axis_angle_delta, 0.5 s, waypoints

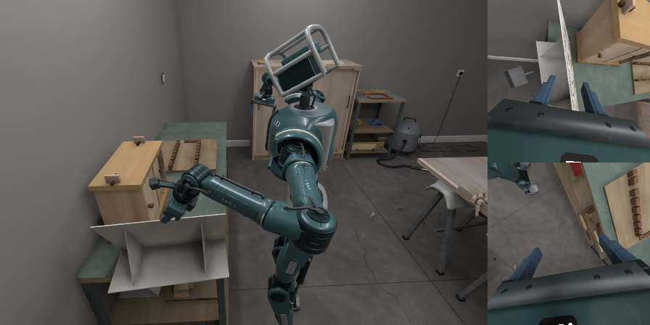R 245 -429 335, 16 0 -99, 99 0 16, 110. L 408 417 315, 58 -22 -78, 0 -96 27, 50. Base. Camera 62 992 840, 17 -86 -49, -98 -20 0

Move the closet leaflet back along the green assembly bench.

right position: 0.0 0.0 0.0
left position: 1.2 0.2 -1.9; rotation: -0.64 0.09 0.76 23.8
base: 0.0 0.0 0.0
